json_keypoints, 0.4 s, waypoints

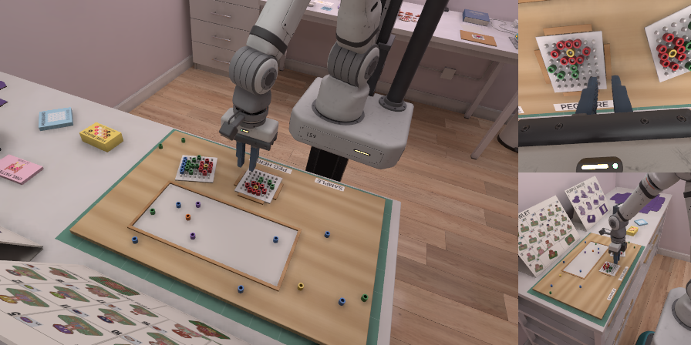R 460 -118 52, -1 0 -100, 7 -100 0, 18. Camera 944 99 528, -68 -26 -69, -43 90 8
{"arm": {"points": [461.0, -118.2, 171.5, 459.0, -99.3, 51.5, 461.5, -137.4, 51.6]}}

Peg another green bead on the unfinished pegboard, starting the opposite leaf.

{"arm": {"points": [440.2, -272.5, 175.0, 438.2, -253.7, 55.0, 440.7, -291.7, 55.1]}}
